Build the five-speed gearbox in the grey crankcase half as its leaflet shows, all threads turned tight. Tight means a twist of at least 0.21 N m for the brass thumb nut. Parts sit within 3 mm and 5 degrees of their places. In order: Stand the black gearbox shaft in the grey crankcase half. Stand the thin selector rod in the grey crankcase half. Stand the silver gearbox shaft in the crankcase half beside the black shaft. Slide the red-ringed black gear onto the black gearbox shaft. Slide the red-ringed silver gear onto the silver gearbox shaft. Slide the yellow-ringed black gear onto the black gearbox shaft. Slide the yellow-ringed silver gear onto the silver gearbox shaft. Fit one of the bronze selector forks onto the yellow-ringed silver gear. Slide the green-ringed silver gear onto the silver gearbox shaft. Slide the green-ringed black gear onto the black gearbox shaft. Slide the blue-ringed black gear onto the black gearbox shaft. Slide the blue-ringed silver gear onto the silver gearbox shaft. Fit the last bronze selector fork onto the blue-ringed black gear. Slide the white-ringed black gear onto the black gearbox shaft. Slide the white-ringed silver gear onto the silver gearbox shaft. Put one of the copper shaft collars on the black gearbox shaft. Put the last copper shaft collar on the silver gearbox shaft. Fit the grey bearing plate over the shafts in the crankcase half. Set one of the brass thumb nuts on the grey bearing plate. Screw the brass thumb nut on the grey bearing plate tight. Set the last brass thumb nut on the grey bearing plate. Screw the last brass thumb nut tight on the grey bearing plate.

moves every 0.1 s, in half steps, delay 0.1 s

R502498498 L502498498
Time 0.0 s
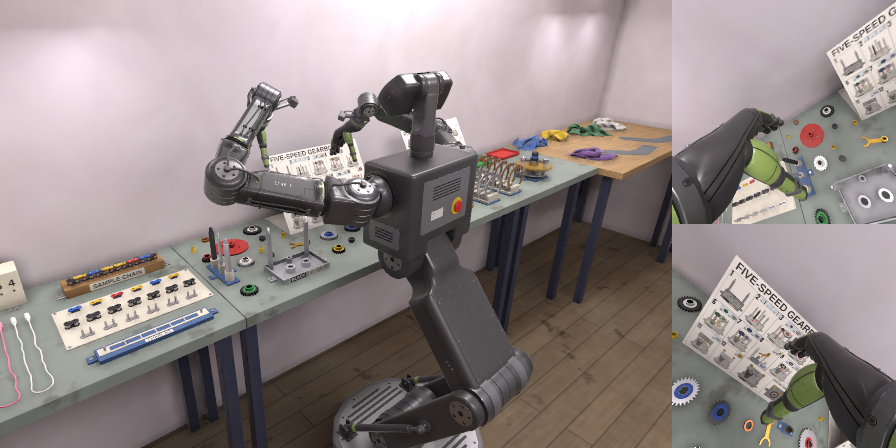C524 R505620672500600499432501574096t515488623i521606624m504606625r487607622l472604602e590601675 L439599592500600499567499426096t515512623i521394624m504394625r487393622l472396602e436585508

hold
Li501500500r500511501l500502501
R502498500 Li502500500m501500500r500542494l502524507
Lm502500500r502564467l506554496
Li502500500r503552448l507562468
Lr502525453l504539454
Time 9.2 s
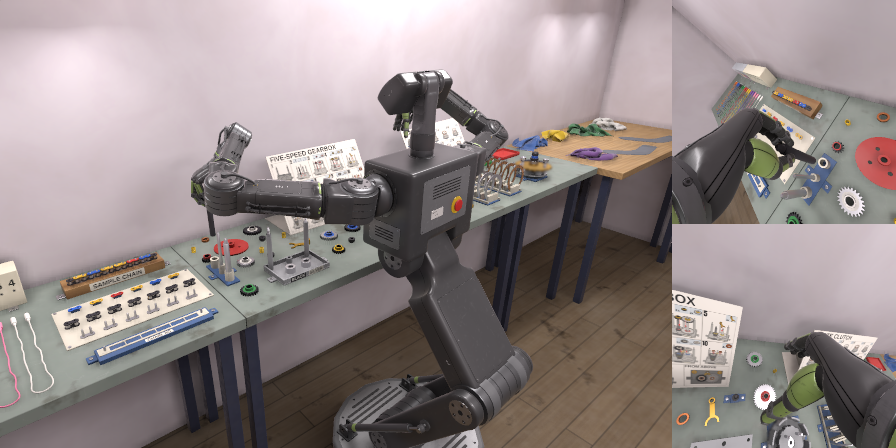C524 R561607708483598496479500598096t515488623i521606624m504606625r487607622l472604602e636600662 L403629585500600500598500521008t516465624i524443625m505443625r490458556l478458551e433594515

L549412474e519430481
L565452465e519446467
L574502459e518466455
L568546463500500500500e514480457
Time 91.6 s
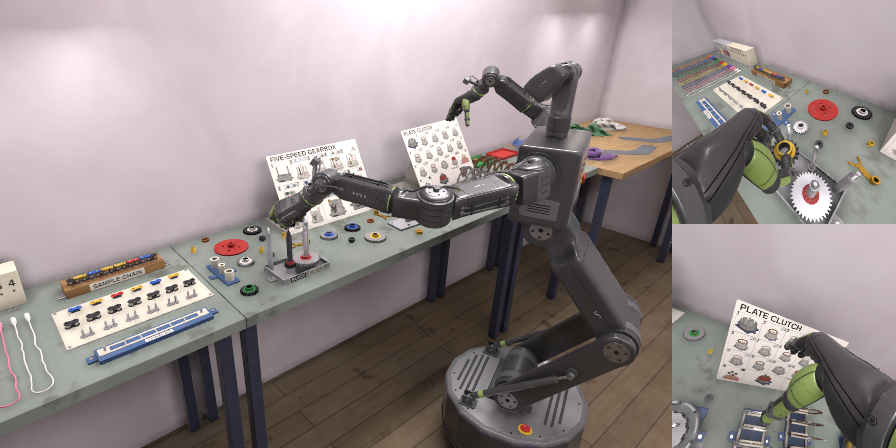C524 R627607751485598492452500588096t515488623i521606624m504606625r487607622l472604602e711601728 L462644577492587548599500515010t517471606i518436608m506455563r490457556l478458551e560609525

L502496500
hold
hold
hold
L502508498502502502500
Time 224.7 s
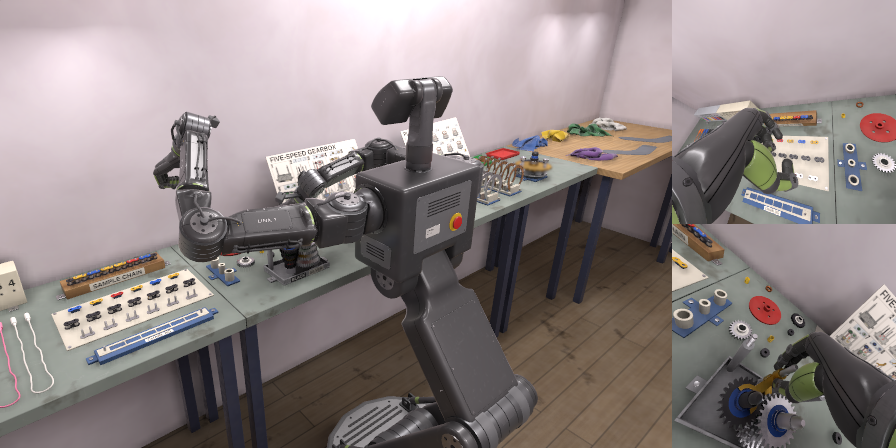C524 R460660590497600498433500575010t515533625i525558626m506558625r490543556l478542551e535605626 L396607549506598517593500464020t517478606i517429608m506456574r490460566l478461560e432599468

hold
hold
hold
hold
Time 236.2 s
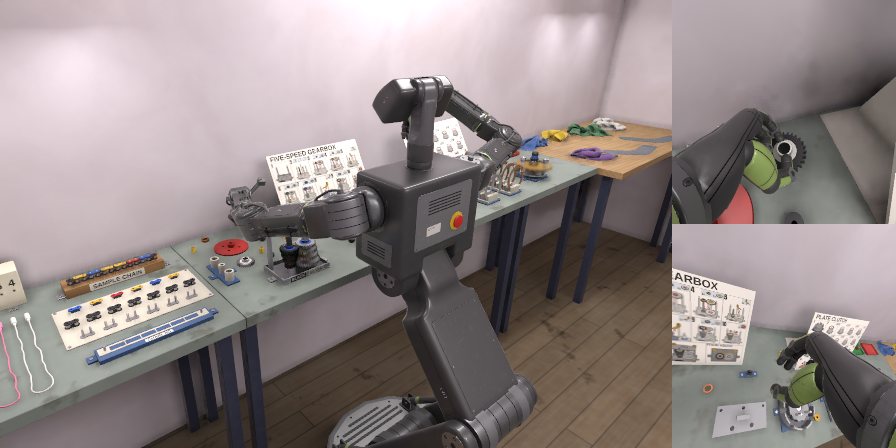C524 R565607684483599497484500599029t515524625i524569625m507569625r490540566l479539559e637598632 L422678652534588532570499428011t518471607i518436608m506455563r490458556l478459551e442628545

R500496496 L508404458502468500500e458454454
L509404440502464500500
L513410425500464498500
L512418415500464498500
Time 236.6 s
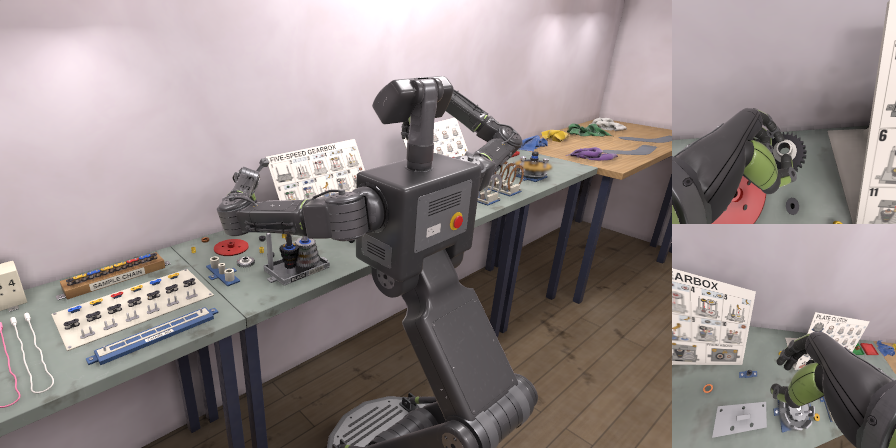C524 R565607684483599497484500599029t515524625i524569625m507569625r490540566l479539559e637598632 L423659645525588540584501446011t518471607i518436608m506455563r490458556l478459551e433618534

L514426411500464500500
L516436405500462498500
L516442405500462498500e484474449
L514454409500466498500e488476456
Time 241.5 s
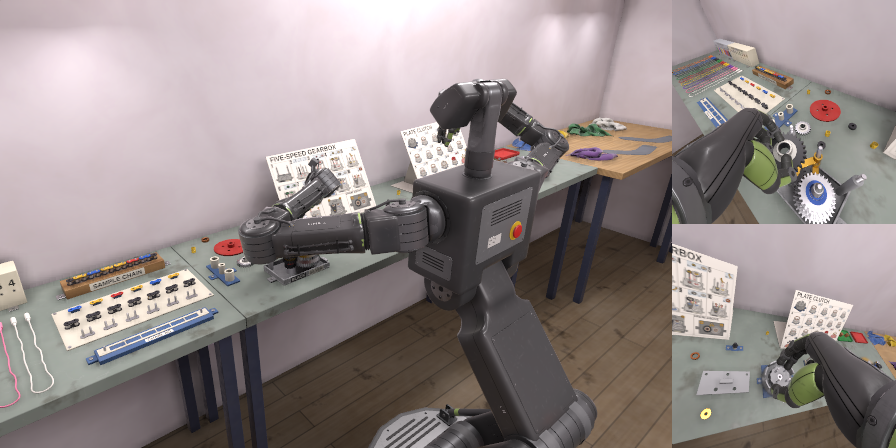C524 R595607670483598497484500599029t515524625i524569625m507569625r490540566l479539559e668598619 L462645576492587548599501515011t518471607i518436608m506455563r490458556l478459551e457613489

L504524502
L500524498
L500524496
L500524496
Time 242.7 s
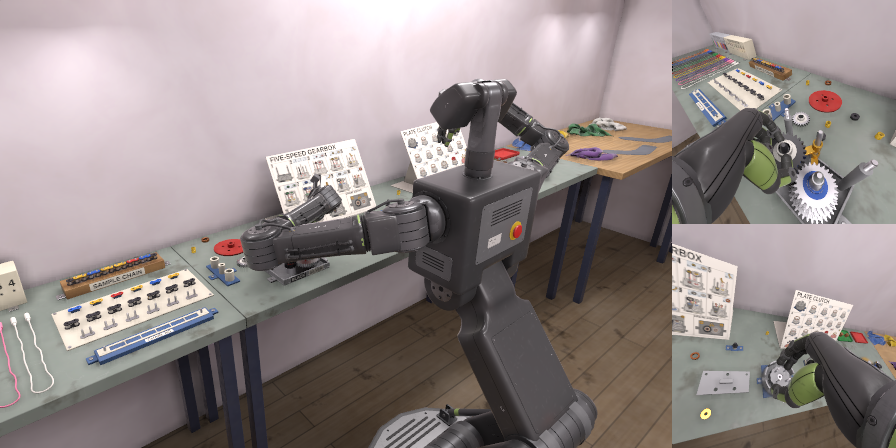C524 R595607670483598497484500599029t515524625i524569625m507569625r490540566l479539559e668598619 L463657577492587548599500515011t518471607i518436608m506455563r490458556l478459551e458618489

L500516498
L500508498
hold
hold
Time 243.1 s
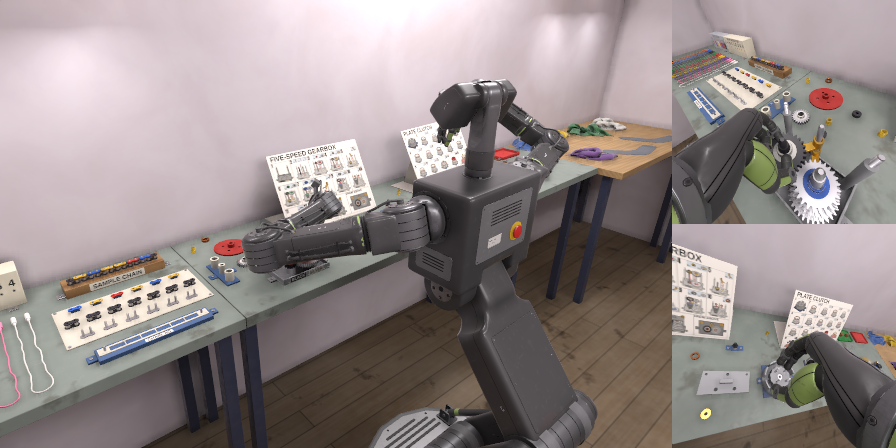C524 R595607670483598497484500599029t515524625i524569625m507569625r490540566l479539559e668598619 L463660577491587548599501515011t518471607i518436608m506455563r490458556l478459551e458620489

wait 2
L500500496t500494497i501506497
Lt499500500i500501500
Lt500502500i500498500
Lt499505500i499496500
Lt499508500i499492499m500501503r500501502l500501501
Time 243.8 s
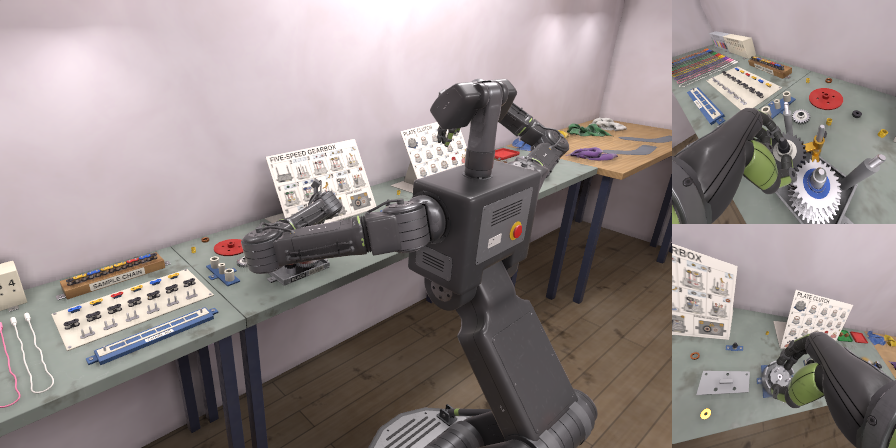C524 R595607670483598497484500599029t515524625i524569625m507569625r490540566l479539559e668598619 L463660577491587548599501515012t518472607i517435609m506455563r490458556l478459551e458620489

Lt499508500i499492499m500500506r500503503l501503503
Lt499506500i499493499m500500506r500502506l501502505
Lt499504500i500499500m500500506r500501504
Lt499501500i500499500m500501506r500500507l500500506
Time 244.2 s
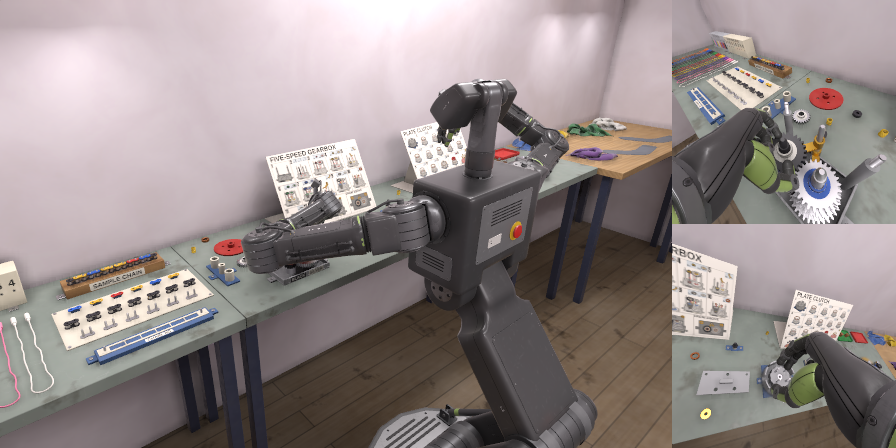C524 R595607670483598497484500599029t515524625i524569625m507569625r490540566l479539559e668598619 L463660577491587548599501515024t517480606i516426607m506456569r491460560l479461555e458620489

Lt500496499i501504499m500501504r500500504l500500504
Lt500491499i501508498m500500499r499499500l500499500
Lt501487497i502512496m500500497r500500497l501500497
Lt500489498i501510497m500500497r500500497l501499497
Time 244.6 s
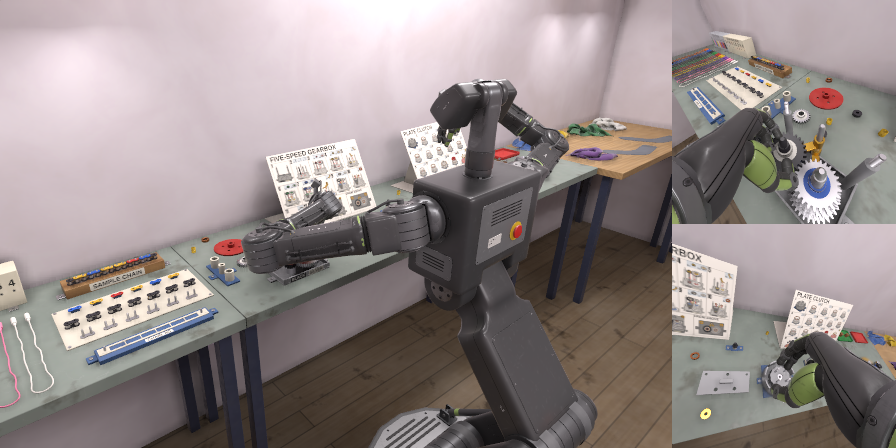C524 R595607670483598497484500599029t515524625i524569625m507569625r490540566l479539559e668598619 L463660577491587548599501515016t517475605i517432606m506456572r490460564l479460558e458620489

Lt499505501i499495502m500500503r500500502l500500502
L500494498t499507502i498492503
L500478498t499509502i498491503l500500502
L500456498t500504501i499496501r500500502l500500501
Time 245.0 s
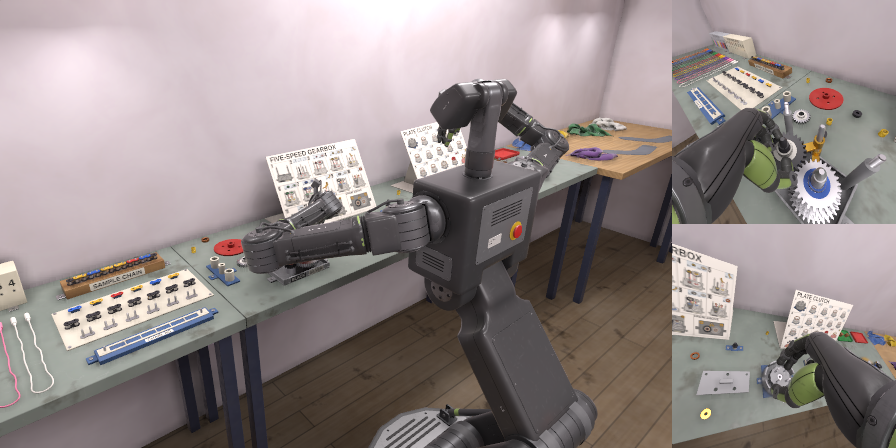C524 R595607670483598497484500599029t515524625i524569625m507569625r490540566l479539559e668598619 L463660576491587548599501516019t516476606i517429608m506457574r490460565l479460559e458620489

L500432498502502500500t500501500i500501500e496470502
L496416502500506500500t500499500e494458500
L475416517500518500500t500499500
L450428536500530498500t500501500i500498500
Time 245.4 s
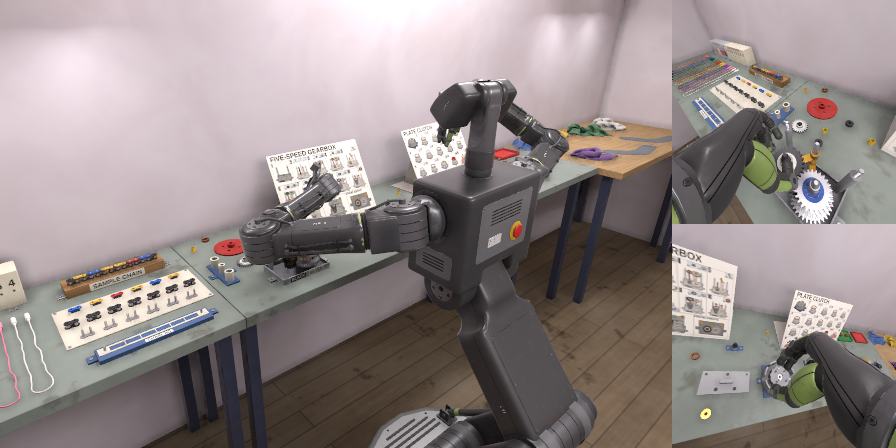C524 R595607670483598497484500599029t515524625i524569625m507569625r490540566l479539559e668598619 L462645578493587549599501512021t516479607i517429608m506456574r490460566l478461559e457614489

L428458551498534498500t500502500
L415488560498532500500
L411516562500532500500e501506512
L410534558500532500500e501508518
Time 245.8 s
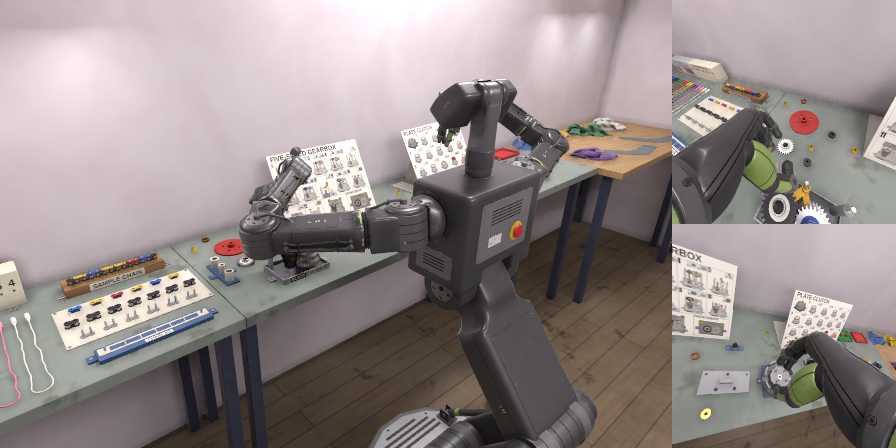C524 R595607670483598497484500599029t515524625i524569625m507569625r490540566l479539559e669598619 L447638590506588547599500488024t516480607i517426608m506456574r490460566l478460559e457610488

L416552548500532502500e503518518
L424566537500532502500e505526520
L435582521500534502500e505530518
L450594504500536500500e505532512
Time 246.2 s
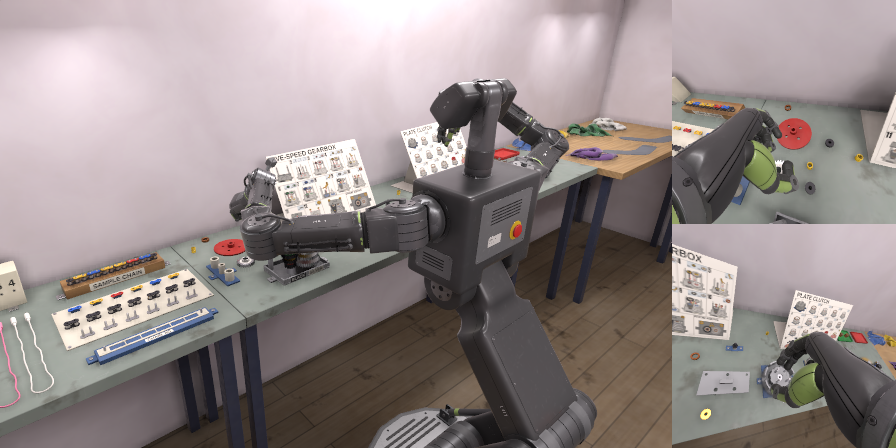C524 R595606670482598497484500599029t515524625i524569625m507569625r490540566l479539559e669598619 L432648599516588545594500467024t516480607i517426608m506456574r490460566l478460559e457613492

L473596485500528500500
L491590472500520502500
L505576468
L509554472
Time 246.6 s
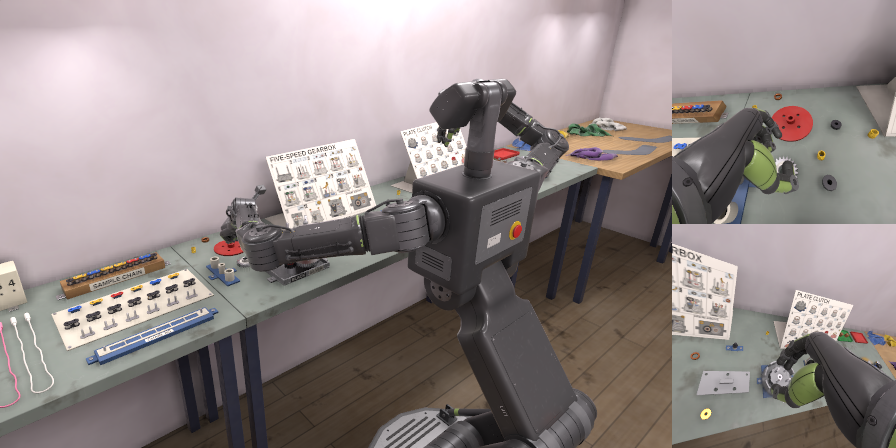C524 R595607670483598497484500599029t515524625i524569625m507569625r490540566l479539559e669598619 L425670596525588539585500447024t516480607i517426608m506456574r490460566l478460559e458620492

L507528484
L504510494
hold
hold
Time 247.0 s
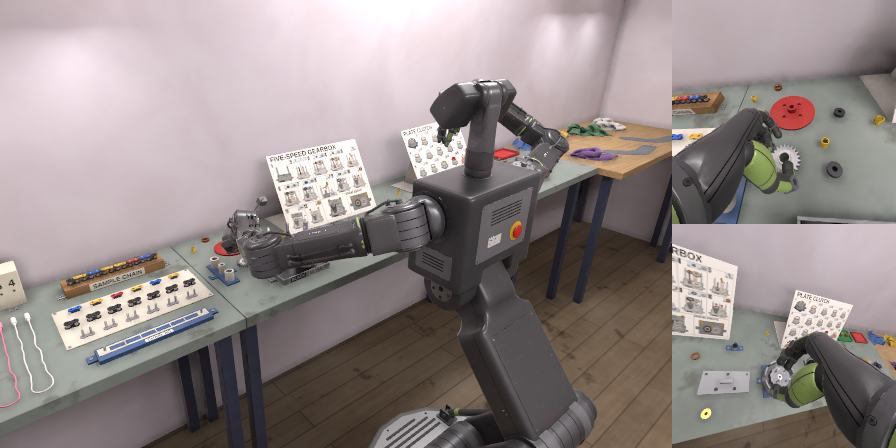C524 R595607670483598497484500599029t515524625i524569625m507569625r490540566l479539559e669598619 L426675594525588540585500447024t516480607i517426608m506456574r490460566l478460559e459623489

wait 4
L502498500
hold
hold
L500498498
hold
L500502496500504500500
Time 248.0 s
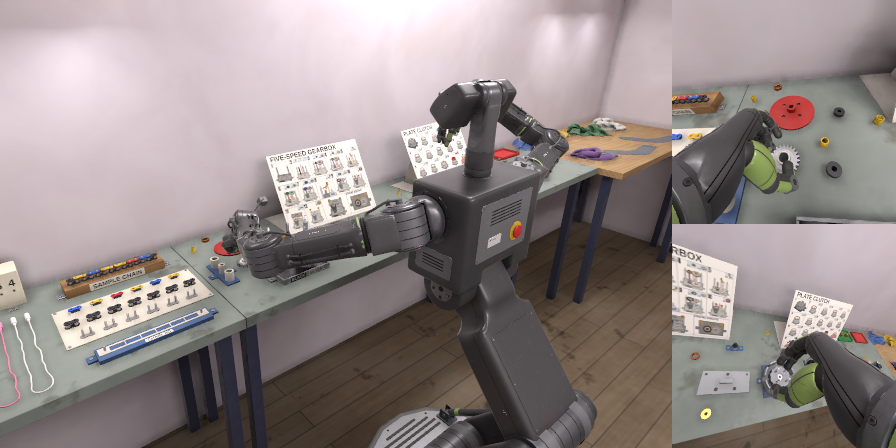C524 R595607670483598497484500599029t515524625i524569625m507569625r490540566l479539559e669598619 L426675594525588540585500447024t516480607i517426608m506456574r490460566l478460559e459623489

L498508494500508500500
L496518494500512500500
L496528496502514500500
L498534496502510500500
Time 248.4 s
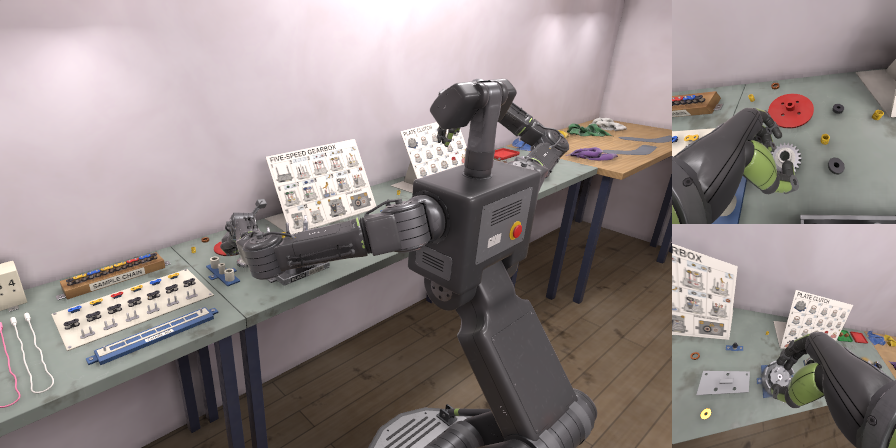C524 R595607670483598497484500599029t515524625i524569625m507569625r490540566l479539559e669598619 L426678593527589538582500443024t516480607i517426608m506456574r490460566l478460559e459624489

L498532496500506500500
L500520498
L502508498
L502500498
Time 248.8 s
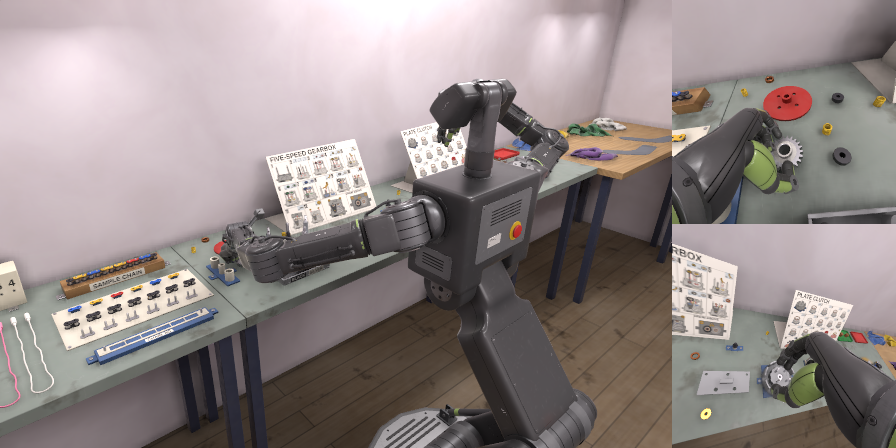C524 R595607670483598497484500599029t515524625i524569625m507569625r490540566l479539559e669598619 L425684593529588537579500438024t516480607i517426608m506456574r490460566l478460559e460627491

hold
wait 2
Lt501495500i501505500
hold
L502500498
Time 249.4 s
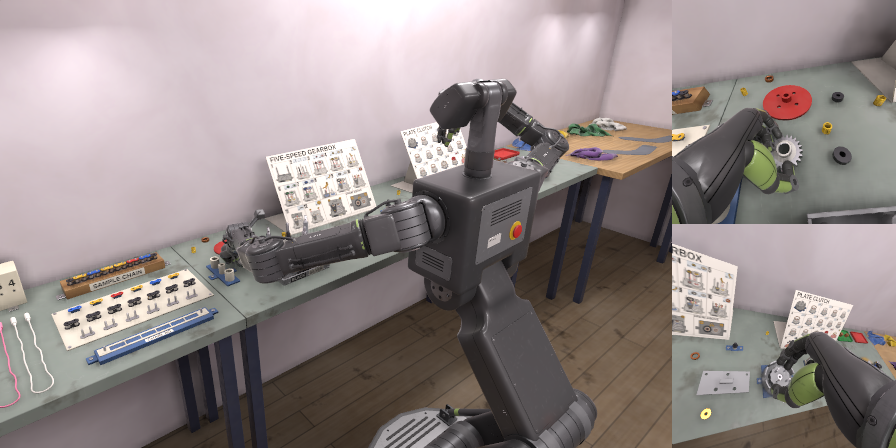C524 R595607670483598497484500599029t515524625i524569625m507569625r490540566l479539559e669598619 L426685593529588537579500438023t516480607i517427608m506456574r490460566l478460559e460627491

L502502498t500498499i500502499
L500508498t500499500i500501500
L500510498t499499499i500504498r500500499
L500506498t500500501i499500500r499500500
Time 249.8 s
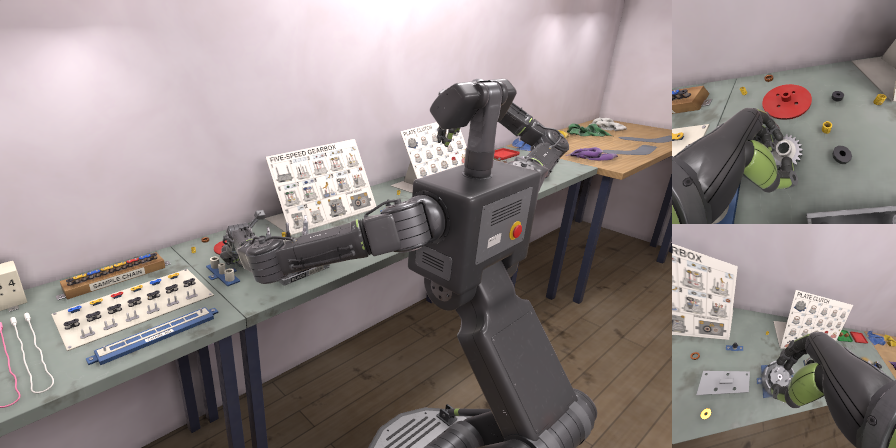C524 R595607670483598497484500599029t515524625i524569625m507569625r490540566l479539559e669598619 L426686593529588537579500438016t517475606i517432608m506456574r490460566l478460559e460628491

L500504496500498500500i500499500r500500501
Lt500500501r500500501
Lt500495501i500504501
Lt500495500
